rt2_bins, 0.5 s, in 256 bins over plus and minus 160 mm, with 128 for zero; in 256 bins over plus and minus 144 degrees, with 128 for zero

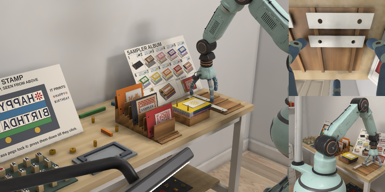R 461 -143 28, -2 -8 -100, 74 -67 4, 131, tips 0 -74 147, 63 37 147, -64 37 146. Base. Camera -405 1675 821, 52 -77 -38, -82 -57 1

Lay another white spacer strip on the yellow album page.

0 128 129 123 128 128 128 41 128 135 128 126 127 128 133 125 128 128 128 128
